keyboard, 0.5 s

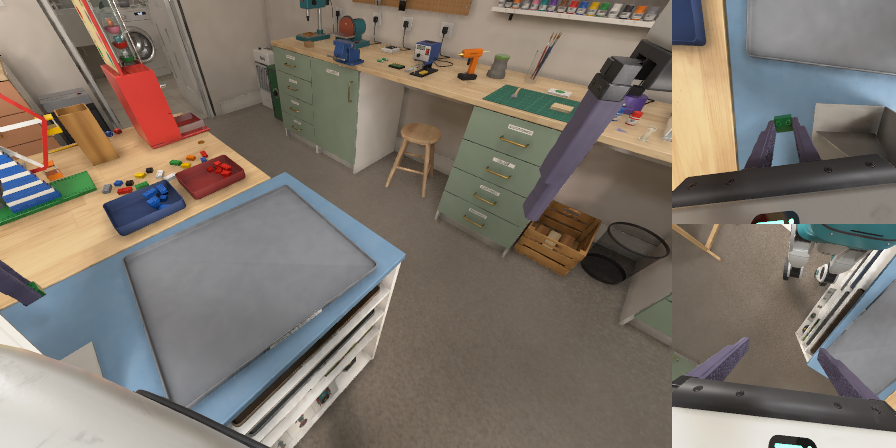R 269 180 183, 0 100 0, -94 0 34, 128. L -583 444 265, 0 100 0, 82 0 -58, 30. Base. Head 20 45. Camera 1368, 0 71 71, 100 0 0

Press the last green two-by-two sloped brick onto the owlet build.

L> a81 r34 s81 e5 x30
